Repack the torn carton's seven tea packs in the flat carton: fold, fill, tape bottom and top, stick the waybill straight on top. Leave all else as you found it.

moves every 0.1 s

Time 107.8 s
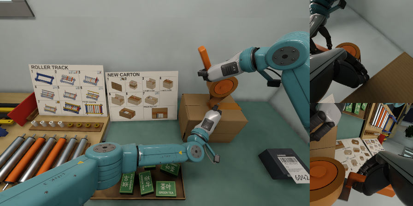C545 R552563354504546589407535486017t515529624i520560625m503562625e607573275 L568607338554547570472588463001t515459623i521443626m504443625e466588281 E500544

R476502501 Lt502515503
R476501501500499502500 Lt502515503
R476501501 Lt502516503
R476501501 Lt502517503
R476501502
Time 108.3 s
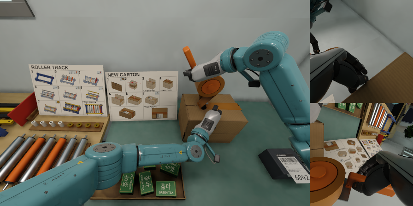C545 R539563355503546589407534486017t515529624i520560625m503562625e600574281 L568606338554547570472589463003t515461623i521443626m504443625e466588281 E500544

R476501502 Lt502518503
R477501501501499502500
R477500501 Lt502518503
R476501501500500502500 Lt502519503
R477500502
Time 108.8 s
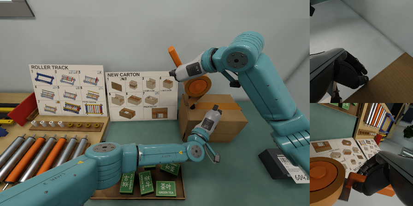C545 R526563355503546589407533486017t515529624i520560625m503562625e592574286 L568606338554546571472589463004t515462624i521443626m504443625e466588281 E500544

R486500502 Lt502519503
R496501501 Lt501520503
hold
hold
R496501501500500500500 Lt501520504
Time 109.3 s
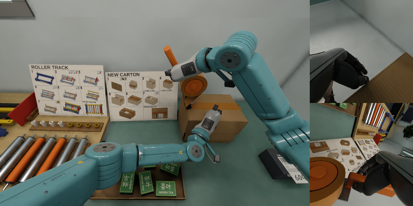C545 R523562355503545589407533486017t515529624i520560625m503562625e589574288 L568606338554546571472589463005t515462624i521443626m504443625e466588281 E500544

R491500501500500497500t508526490i500487495m502487493 Lt501521504
R488499502499500493500
R487500501499500490500
R486499501500500489500 Lt501522503
R486499501501500489500t492523492i500481493m500496498
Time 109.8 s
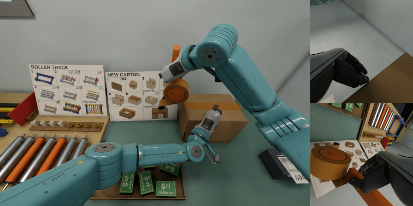C545 R516563355510545589413548485011t530532623i520563626m505554621e583569293 L568606338554546571472589463004t515462625i521443626m504443625e466588281 E500544

R485499501500500490500t489522493 Lt501523502
R484501501500500491500t488522493m500497499
R486503501500500491500t488523492
R488508500500500491500t488523491 Lt501523503
R490512500500499491500 Lt501523503
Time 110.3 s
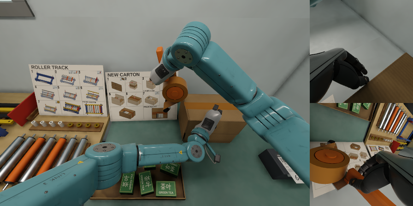C545 R509565356518543588423562485013t526531624i521563626m504555622e574564297 L568606338554546571472589463005t515463624i521443626m504443625e466588281 E500544

R492515501499500491500t488524491
R492516501500500491500 Lt501523503
R492516501500500491500t487524491
R493517500500500491500
R494516500500500491500t486524490m500496498
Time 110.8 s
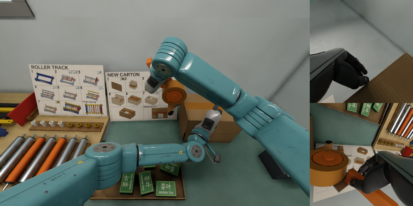C545 R505574356524540588433573485014t524531624i521562626m504556622e568564298 L568606338554546571472589463005t515463624i521443626m504443625e466588281 E500544

R496510500 Lt501524503
hold
Rt487524490m501495498
R501499501499500499500
hold
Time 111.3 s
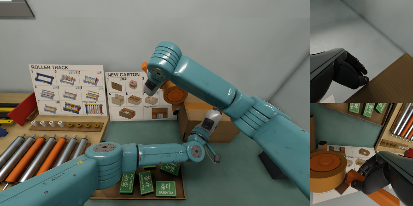C545 R504576356525540588435575485015t520530624i521562625m504558622e566564298 L568606338554546571472589463006t515463624i521443626m504443625e466588281 E500544

hold
R501502500500501494500t489525489i500482493m500494498
R501504499500502488500
R501504499500502486500e490485505 Lt501524503
R502504500500502485500e490485504
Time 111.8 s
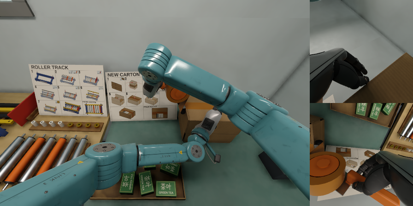C545 R504577356533536587447584486016t515529624i522562625m504559623e563560299 L568605338554546571472589463006t515463624i521443626m504443625e466588281 E500544

R500505500500501484500e484488503
R497505500500501482500e479489502
R496505500500500481500t492526490i498483494m501494499
R496505501500500481500
R496505501500500481500e477488499
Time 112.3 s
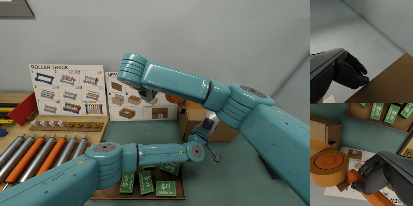C545 R502579355543525587474596485017t518529625i520563625m505558624e553555301 L568605338554546571472589463006t515464624i521443626m504443625e466588281 E500544

R496505500500500480500e476483499
R496505500500500480500e476482498
R497504501500500482500t488526489i501481493m500496498e477485497 Lt501523503
R500502501500500488500e485491497
R502500501500500493500
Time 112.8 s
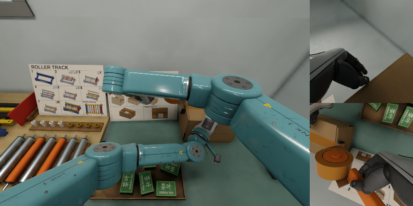C545 R500581356548513587499599485017t522530624i518565626m504557624e542548300 L568606338554546571472589463006t516464624i521443626m504443625e466588281 E500544

hold
hold
R500503501500500494500
R499505500499500490500
R498506500499500488500t485526489i502479493m500498499 Lt500522503
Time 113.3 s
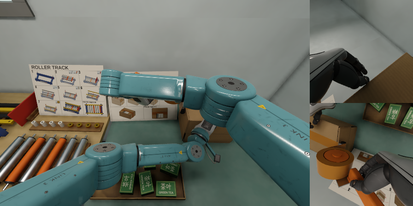C545 R499582356548511587504599485016t522530624i518565626m504557623e539548299 L568606338554546571472589463006t516463624i521443626m504443625e466588281 E500544

R498506500499500487500
R498505500499500487500
R498505500499500487500
R498506500499500487500 Lt498523503
R499505500500500487500
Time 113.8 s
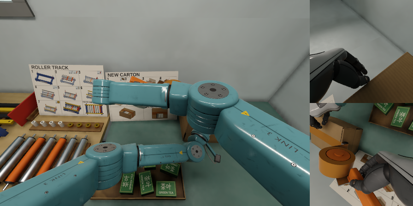C545 R496585355549504587522596484016t524530624i518566626m504557623e530550296 L568606338554546570472589463005t517463624i521443626m504443625e466588281 E500544

R501503501 Lt497523503
R503501501
R504501501499500496500 Lt495523503
hold
Lt495524503
R504501501 Lt494524502
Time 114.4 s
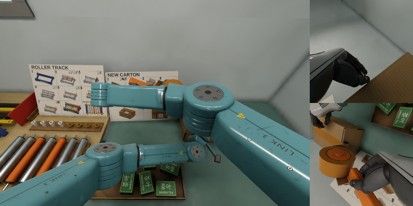C545 R496585355549502587525595484016t524530624i518566626m504557623e527550295 L568606338554546570473589463005t517463625i521443626m504443625e466588281 E500544

R504504501t484525489i503477492m500499500
R504508501 Lt494524501
R505511501e498511498 Lt493525502
R505511501e499513497 Lt493525502
R506511501 Lt493525502
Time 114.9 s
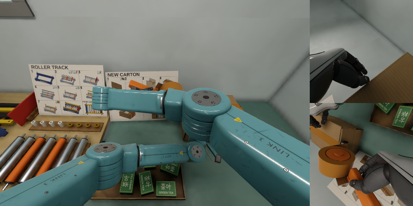C545 R495589355549502587525595484017t524530624i519566626m504557623e527553294 L568606337554546570473589463005t516463625i521443626m504443625e466588281 E500544

R505511501 Lt493525502
R505511501
R505511501
R506511501e498511496 Lt492525502
R506510501m500501500e498512496
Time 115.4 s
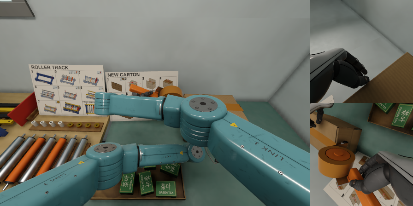C545 R495594355549502587525595484017t524530624i519566626m504557623e526557293 L568606337554546570473589463005t516463624i521443626m504443625e466588281 E500544

R506511501
R505510502 Lt492525501
R505507502m500496498
hold
hold
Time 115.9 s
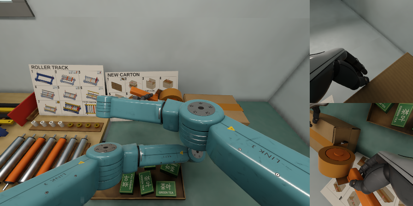C545 R495597355549502587525595484016t524530624i519566626m504556623e526560292 L569606337554546570473589463006t515464624i521443626m504443625e466588281 E500544

hold
R504497501499500502500 Lt493524502
R502493501498498508500
R501489502498498511500
R499488502498498512500i500478492
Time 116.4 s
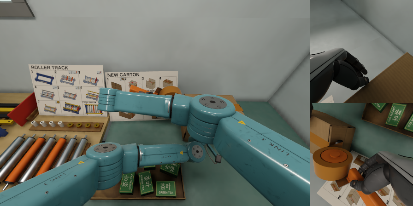C545 R495594356546511588510598482017t521530624i521566626m504557623e531559295 L568606337554546570472589463006t515464624i521443626m504443625e466588281 E500544

R499487501498498513500e520491510
R500485501499498513500t487525490i500479493m501495498e521486510 Lt494523503
R501482501500499513500t489524490i500478492e521484509
R501480501500500514500e521482508
R502479501499500514500t491524490i498481493m500492497e521479508
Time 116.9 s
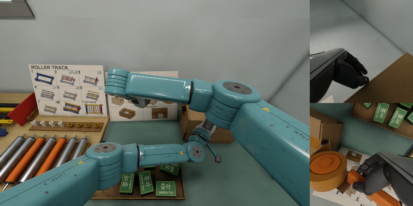C545 R495586356539524589483597481017t514529624i523563625m505560624e543552300 L568606337554546570472589463006t515463624i521443626m504443625e466588281 E500544

R503477501499500514500e524480506
R505474501500500513500i498484494e522484505
R507472501500500512500t496525491i498483494 Lt494524502
R508470501500500511500
R509468501500500511500t497525491
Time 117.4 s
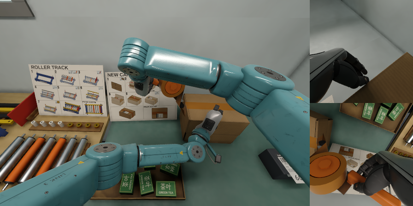C545 R498571356531533589460590481017t512529624i521563625m504560624e555544302 L568606337554546570472589463005t515463624i521443626m504443625e466588281 E500544

R510466501500500511500 Lt495524502
R511466501500500511500
R511466501500501510500t498525491
R510468501500501509500
R506479501501500506500
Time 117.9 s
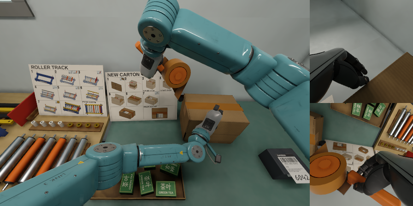C545 R503554356525538589443580481017t512529624i521562625m504560624e565539302 L568606337554546570472589463005t515463624i521443626m504443625e466588281 E500544

hold
Rt499525491 Lt495524502
hold
R503499500500501500500
R517496500501504506500 L496506502
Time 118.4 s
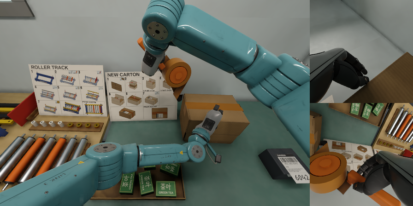C545 R503553355524538589441579482017t513529624i521563625m504559624e567539302 L568606337554546570472589463006t515463624i521443626m504443625e466588281 E500544

R533492501502507512500t499525490 L496503502
R541491501502509515500 L497500502
R541490501502510515500 L498498501t495521502
R540490500502509515500 L497497500
R540490500502509515500 L497496500t496514502
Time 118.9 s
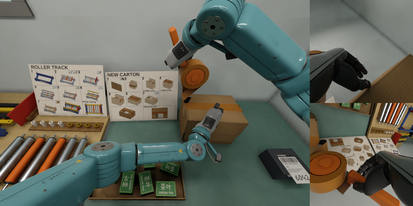C545 R525548355527543586419558497017t513529624i521563625m504560624e587545296 L568603337554547570472588463017t513475626i521443626m504443625e465588282 E500544

R542490500502509515500 L498495499t497510501
R544491500502508514500t500525491i499482493 L496494499t499505501
R547493499502507512500 L491493498t500501500
R550496498501506511500 L488492497t501495500e485499506
R554499498501504509500 L484491495t503486498e481500507
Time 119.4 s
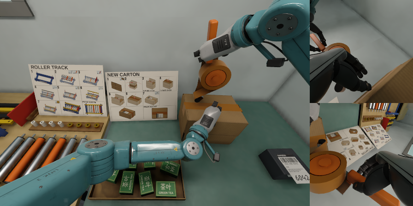C545 R547545354527546584408537509017t514529624i522563625m504560624e607551284 L564600336553547570472588463021t511479627i521443626m504443625e460588283 E500544

R557501498501503507500 L480492494t503486498e477502506
R560502497500501506500 L475493493t503489498e473503504
R561503496500500505500 L472492493t502494499e471502504
R562505496500500504500 L469491495e468501504
R562507497500501504500 L466491498e465499504
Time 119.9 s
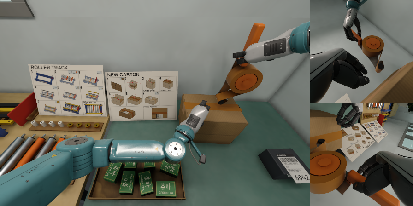C545 R579547352523549584404526511017t514529624i522562625m504560624e625552261 L550595333553547570471588463007t515464625i521443626m504443625e444589286 E500544

R562509497500501504500t501525491m501491496 L461490501e461496503
R562510496500500503500 L456489504e457493502
R562511496500500503500 L451487507e453490500
R561513497500501503500 L448487509e450487498
R561514497500501502500 L446487511e449484495
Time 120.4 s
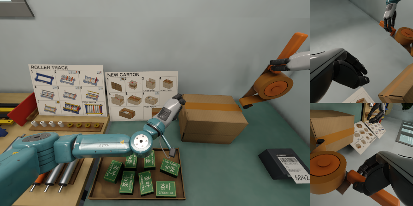C545 R613554350519550584402518512017t514529624i522562625m505560624e632549244 L526589336553547570471588463006t515464625i521443626m504443625e420585287 E500544

R556512497500500502500 L449487510e453484492
R535507497 L468492506e471489493
R512503499t502525491 L488497502
hold
hold
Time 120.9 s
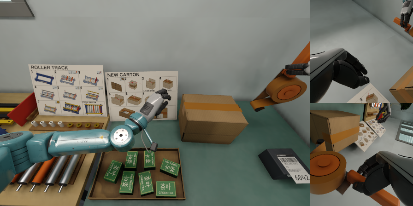C545 R628557349518551584402516512017t514529624i522562625m505559624e632549242 L512585339554547570472588463006t515464625i521443626m504443625e407580285 E500544

hold
R499498499
R499498498501500500500
R499497498
Rt503525491
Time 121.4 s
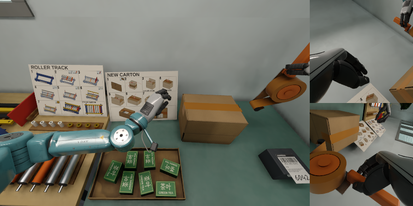C545 R628557349518550585402516512017t514529624i522562625m505559624e632548241 L512586339553547570472588463006t515464625i521443626m504443625e407580285 E500544

hold
hold
hold
R498499500 B500499500
R497499500 B500498500
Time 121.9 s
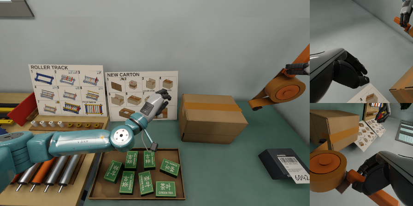C545 R628557349518550585402516512017t516529624i522562625m505559624e632548241 L512586339553547570472588463006t515464625i521443626m504443625e407580285 E500544

R497499500 B500497500
R496499500 B500496499
R494499500 B500495499
R492499500 B500494500
R492499500 B500493500
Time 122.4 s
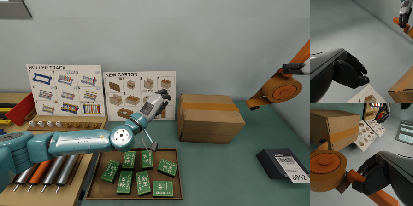C545 R625557349518550585402516512017t516529624i522562625m505559624e632548241 L512586339553547570472588463006t515464625i521443626m504443625e407580285 E500544

R491499500 B500492499
R490499500 B500491499
R489499500500499500500 B499490499
R487499501 B499489499
R486499500 B500489499
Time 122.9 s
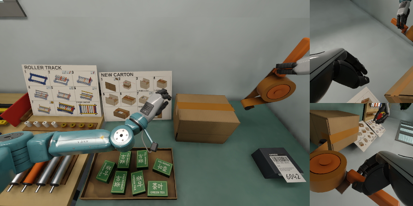C545 R619557350517550585402516511017t516529624i522562625m505559624e632549242 L512586339553547570472588463006t515464625i521443626m504443625e406580285 E500544

R486499501 B500488499
R485499501 L500500500 B500487499
R484499501 B500486499
R484499500 B500486499
R483499501 B500486499
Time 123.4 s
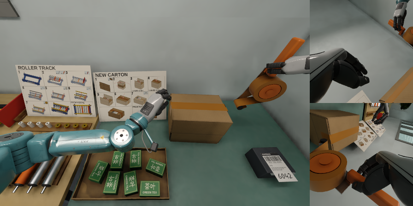C545 R610557350518550585402516511017t516529624i522562625m505559624e631549243 L512586339553547570472588463006t515464625i521443626m504443625e406580285 E500544

R482499501500499500500e499500504 B500485499
R482499501e499500504 B499484499
R482499500 B499484498
R481499500 B500484498
R481498501 B500484499
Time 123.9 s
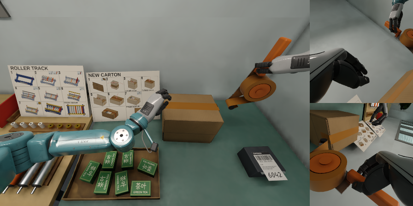C545 R602557351517550585402515510017t516529624i522562625m505559624e631550245 L512585339553547570472588463006t515464625i521443626m504443625e407580285 E500544

R481499502 B500483499
R480499501500499500500 B500483498
R481499500 B499483498
R481499500 B499484499
R481499500 B500484499
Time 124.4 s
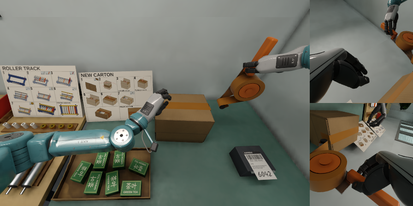C545 R591557352516550585402515510017t516529624i522562625m505559624e630552249 L512585339553547570472588463006t515464625i521443626m504443625e407580285 E500544

R481499501 B500484499
R482500502 B500484499
R482499501 B500484499
R482498500 B499485498
R483499500500499499500 B499486498
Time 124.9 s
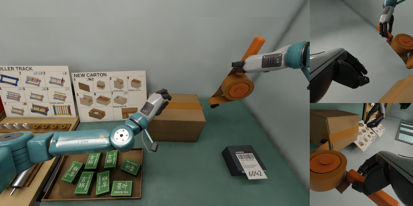C545 R581557353516550585402515509017t516529624i522562625m505559624e627555254 L512586339553547570472588463006t515464625i521443626m504443625e406580285 E500544

R484499500 B500486499
R484498500 B500486499
R485499501 B500487499
R486499500 B500488499
R486499500 B500489499
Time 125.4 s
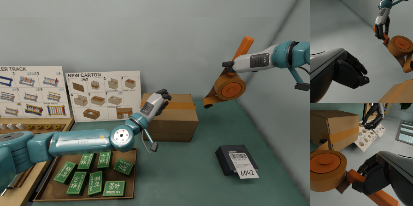C545 R573557354516550585402516509017t516529624i522562625m505559624e624556259 L512585339553547570472588463006t515464625i521443626m504443625e407580285 E500544

R487499500 B500489499
R488499500 B500490499
R490499500500499500500 B499491499
R491499500 B499492500
R492499500 B500493500
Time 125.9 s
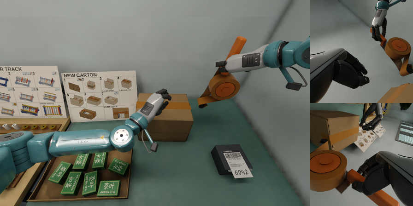C545 R567557354515550585402516508017t516529624i522562625m505559624e622558263 L512585339553547570472588463006t515464625i521443626m504443625e407580285 E500544

R493499500 B500494499
R494499500 B500495499
R495498499 B500496500
R496498499m500491496
R497499500 B500499500
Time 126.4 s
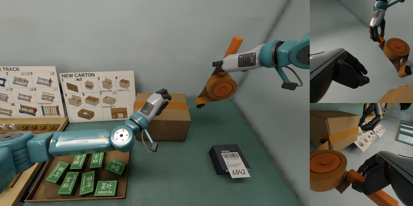C545 R565557354515550585402516508017t516529624i522562625m505559624e621558265 L512585339553547570472588463006t515464625i521443626m504443625e407580285 E500544

hold
hold
hold
hold
R511516502497507500500
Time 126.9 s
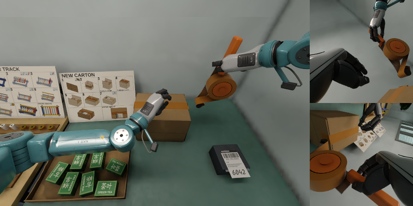C545 R565557354516551585402516509017t516529624i522562625m505558624e621558265 L512585339553547570472588463006t515464625i521443626m504443625e407580285 E500544

R521533504493514500500
R523539506492518501500
R519535507491520502500
R516531507491523503500
R514528508491524505500
